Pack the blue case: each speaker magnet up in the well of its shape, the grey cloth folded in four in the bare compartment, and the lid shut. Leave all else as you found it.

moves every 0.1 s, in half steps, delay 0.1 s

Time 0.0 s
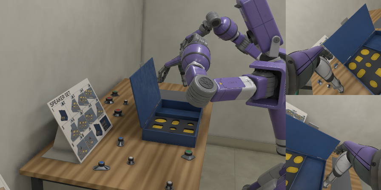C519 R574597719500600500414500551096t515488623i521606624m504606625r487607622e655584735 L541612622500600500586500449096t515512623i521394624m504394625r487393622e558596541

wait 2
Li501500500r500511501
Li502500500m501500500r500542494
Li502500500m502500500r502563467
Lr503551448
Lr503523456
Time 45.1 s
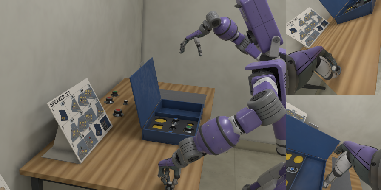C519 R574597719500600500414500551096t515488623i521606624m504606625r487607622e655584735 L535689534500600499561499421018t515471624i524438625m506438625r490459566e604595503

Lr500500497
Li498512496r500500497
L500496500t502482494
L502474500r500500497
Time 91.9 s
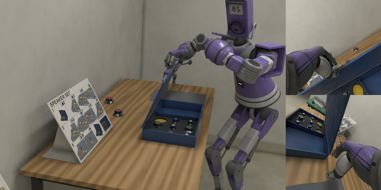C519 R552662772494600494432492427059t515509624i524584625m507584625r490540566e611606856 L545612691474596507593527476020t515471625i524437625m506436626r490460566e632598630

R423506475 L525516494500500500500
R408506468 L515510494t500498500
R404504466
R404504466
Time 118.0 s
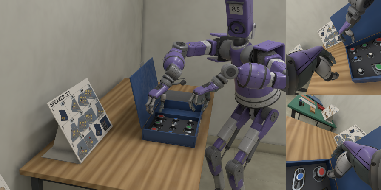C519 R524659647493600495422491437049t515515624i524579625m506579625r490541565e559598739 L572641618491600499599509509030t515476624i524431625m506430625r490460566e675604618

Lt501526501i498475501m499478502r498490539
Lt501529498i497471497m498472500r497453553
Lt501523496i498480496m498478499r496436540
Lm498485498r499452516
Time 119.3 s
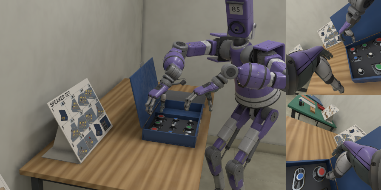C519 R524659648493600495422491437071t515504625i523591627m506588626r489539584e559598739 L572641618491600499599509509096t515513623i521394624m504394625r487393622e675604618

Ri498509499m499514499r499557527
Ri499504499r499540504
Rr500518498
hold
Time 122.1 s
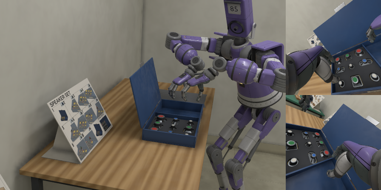C519 R560659711492600497409491460048t515516624i521578625m504578625r488579622e554592785 L568641654491600500600509497047t515485624i521422625m504422625r488421622e666604619

L500500500 B483499428
B482500424
B482500424
B483499428
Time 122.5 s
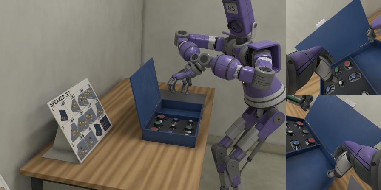C519 R561659738491600498402491481048t515516624i521578625m504578625r488579622e571592811 L557641681492600502597509476047t515485624i521422625m504422625r488421622e645604626

B485499434
B487499442
B489499455
B492499466
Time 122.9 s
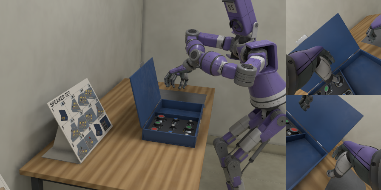C519 R567659761491600500400491500048t515516624i521578625m504578625r488579622e591592832 L552641706492600504591509459047t515485624i521422625m504422625r488421622e627604635

B495500481
hold
hold
hold
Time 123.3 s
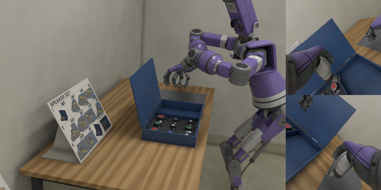C519 R569659767491600501400491505048t515516624i521578625m504578625r488579622e599592838 L552641712492600504588509454047t515485624i521422625m504422625r488421622e622604640

hold
hold
hold
R504502527500502500500 L506510527500498500500
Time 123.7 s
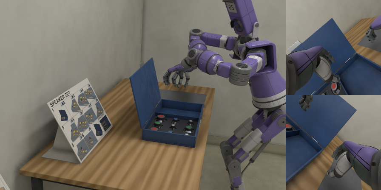C519 R569659767491600501400491504048t515516624i521578625m504578625r488579622e599592838 L552641712492600504588509454047t515485624i521422625m504422625r488421622e622604639

R510506556500504498500 L514522559500496498500
R514510581499506496500e546498571 L520530586498494498500
R516510595499506496500 L522536598498492498500
R516510599500506498500 L523538602498490498500
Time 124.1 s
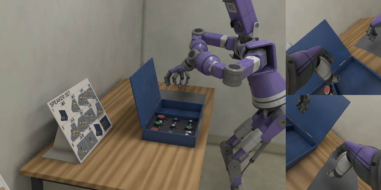C519 R571660777493600501401493507048t515516624i521578625m504578625r488579622e605592847 L554645723493600504590508457048t515485624i521422625m504422625r488421622e616607644

R516510599500506498500 L523538602499490496500e434530575
R518512602501508496500 L525540605499492496500e435526586
R516510599499508496500 L523538602498492498500e444530591
R516510599499506496500 L523538602498490498500e449532598
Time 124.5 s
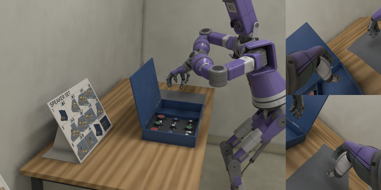C519 R574662798494600501401494512048t515516624i521578625m504578625r488579622e622593865 L559654745496600502593505463048t515485624i521422625m504422625r488421622e602613660

R516510597500506498500 L524538600500490498500e459530601
R516522595501508496500 L524546600500492498500
R515534589501508496500 L521552594498492498500
R513552577501508496500 L519564580499492496500
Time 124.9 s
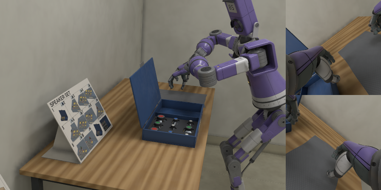C519 R578666821498600500402498518048t515516624i521578625m504578625r488579622e644596876 L565664769498600501595503470048t515485624i521422625m504422625r488421622e593620682

R511564562500508498500 L515572567500492498500e501538573
R508562544500506498500 L511568548500494498500
R504552531500504498500 L507558533500494498500
R501536518 L503540519
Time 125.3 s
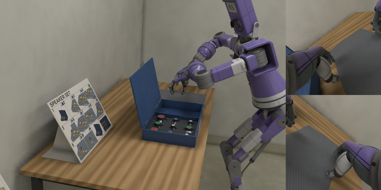C519 R581679834500600500403500522048t515516624i521578625m504578625r488579622e653600879 L568678782500600500597500475048t515485624i521422625m504422625r488421622e592629698

R501520508500502500500 L503522508
R500508502 L501510504
hold
hold
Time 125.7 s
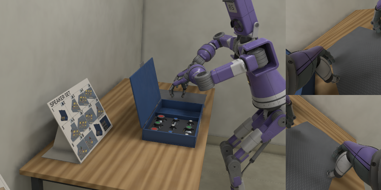C519 R581683835500600500403500523048t515516624i521578625m504578625r488579622e653601878 L569683784500600500597500476048t515485624i521422625m504422625r488421622e594632702

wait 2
R500502500 L500502500
R502516502 L500516500
R501532504 L500534500
R501540504 L498542500
R501538504 L498540500
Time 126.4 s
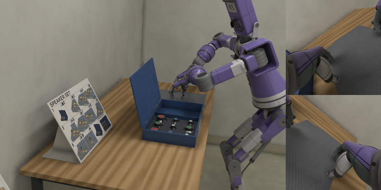C519 R581686836500600500403500523048t515516624i521578625m504578625r488579622e652602878 L568686784500600500597500476048t515485624i521422625m504422625r488421622e595634702

R502526502498502500500 L500526500
R500514500 L502514500
R500508500500500500500 L500508500
R500506500 L500508500498500500500
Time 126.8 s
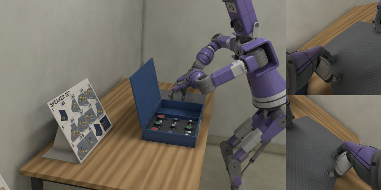C519 R581692836500600499403500524048t515516624i521578625m504578625r488579622e649604878 L568692784500600501597500476047t515485624i521422625m504422625r488421622e596637702

R500508500
L500508500
hold
Rt500503500i500498500m500498500r500497500 Lt500497500i500503500m500502500r500503500
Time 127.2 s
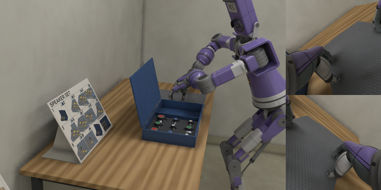C519 R581692836500600500403500524048t515515624i521578625m504578625r488579622e649604877 L568692784500600500597500476047t515485624i521422625m504422625r488421622e596637702

Rt500505500i500495500m500496500r500495500 Lt500495500i500505500m500505500r500505500
Rr500495500 Lr500505500
R502506502i500495500m500496500r500495500 Lt500495500i500505500m500505500r500505500
Rt500504500i500495500m500496500r500495500 Lt501495500i500505500m500504500r500505500
Rt500504500m500496500r500495500 L500506498i500505500m500504500r500505500
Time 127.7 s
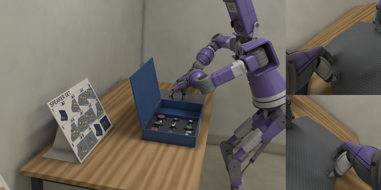C519 R581692836500600500403500524041t515517624i521574625m504574625r488573622e649604877 L568692784500600500597500476041t514483624i521426625m504427625r488427622e596637703

Rt500504500i500495500m500496500r500495500 Lt501495500i500505500m500504500r500505500
Rt500505500i500495500m500496500r500495500 Lt500495500i500505500m500504500r500505500
Rm500496500r500495500 L500508500t500495500i500505500m500504500r500505500
Rt500505500i500495500m500496500r500495500 Lt500494500i500505500m500504500r500505500
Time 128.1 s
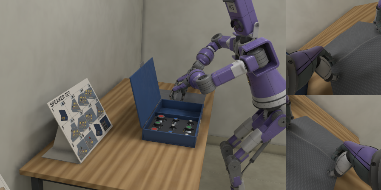C519 R581692836500600500403500524034t515519624i521569625m504569625r488567622e649604877 L568692784500600500597500476032t515479625i521431625m504432625r488433622e596637702

Rt500505500i500495500m500496500r500494500 Lt500494500i500505500m500504500r500505500
Rt500506500i501495500m500496500r500494500 L498508498t501493500i500505500m500504500r500505500
Rt500506500i501495500m500496501r500494500 Lt501492499i500506500m500504500r500506500
Rt500506500i500495500m500496501r500494500 Lt501492499i500506500m500504500r500506500
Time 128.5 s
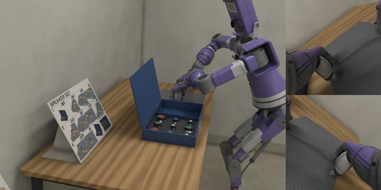C519 R581692836500600500403500524027t515522624i521564625m504564625r488561622e649604877 L569692784500600500597500476025t514476625i521436626m504436625r488439622e596637703

Rt500507500i500495500m500495500r500494500 Lt500492499i500506499m500504500r500506500
Rt500507500i500495500m500495500r500494500 L500506498i500506500m500505500r500506500
Rt500508500i500495500m500495500r500494500 Lt500496500i500505500m500504500r500506500
R500506502t501509499i500495500m500495500r500494499 L500508500t500496500i500505500m500505500r500506500
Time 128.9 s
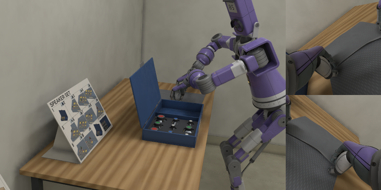C519 R581692836500600500403500524016t514526625i521557625m504558625r488553622e649604877 L568692784500600500597500476010t515468624i521444625m504442625r488447622e596637702

Rt501509499i500494500m500495500 Lt500496500i500506499m500505500
Rt501509500i500494500m500495500 Lt500495500i500506499m500505500
Rt500507500i500494499m500495500 Lt500494500m500505500
Rt500504499i500497499 Lt500498500i500505499m500505500
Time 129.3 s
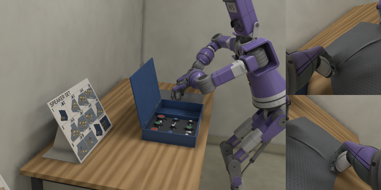C519 R581692836500600500403500524004t515533625i521551626m504552626r488547621e649604877 L568692784500600500597500476002t515465625i521448626m504448625r487452622e596637702

Rt501515495i499491497m500495498 Lt501492498m500502499
Rt503527490i498486494m501491496 L500508498t502480493i499511495m500505497
Rt504534485i497482491m501490494 Lt503470488i498516493m500507496
Rt504533486 Lt504468486i498518492m501508496
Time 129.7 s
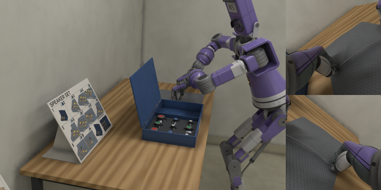C519 R581692836500600500403500524000t515534625i521548625m504551626r488547621e649604877 L568692784500600500597500476000t515465625i521450625m504450625r488453622e596637702

hold
R502506500
hold
Ri497482491
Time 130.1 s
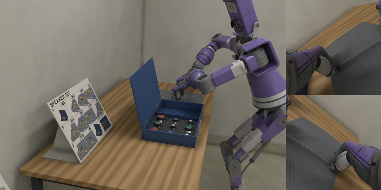C519 R581692836500600500403500524000t515536625i521549625m505552626r488547621e649604878 L568692784500600500597500476000t515462625i521450625m505451625r488453622e596637702

hold
L500506498
R502494502 L500494498
R502476502 L498478500
R500460500 L498460500t504471487
R500450500 L500450500t505476488
